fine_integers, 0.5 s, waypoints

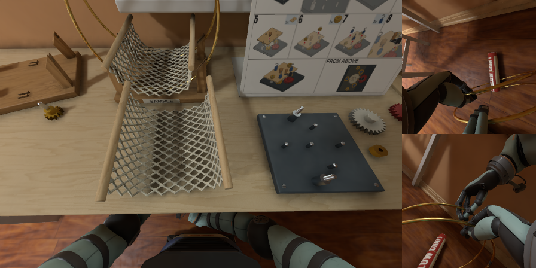R 460 88 269, 28 28 -92, 93 16 33, 0, tips 12 47 100, 17 35 102, 4 38 104. L 485 109 283, -43 -36 -83, -31 -80 51, 0, tips 9 -42 102, 17 -40 104, 3 -44 106. Base. Head 0 32. Camera 324 1 1064, 49 0 -87, 0 -100 0
46021,8792,26894,19058,23638,6192,0,1203,4670,9996,1713,3513,10219,402,3838,10446,48514,10941,28252,25616,-5755,-4868,0,905,-4219,10231,1714,-3992,10415,279,-4427,10614,0,0,0,2,5594

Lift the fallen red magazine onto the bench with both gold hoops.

46375,9374,26817,19082,23828,5916,0,1567,6011,9233,1629,2545,9736,402,3238,10046,50780,11724,27962,26414,-5988,-4040,0,729,-5224,9732,1685,-3405,10185,358,-3702,10251,2,2,1,22,5607
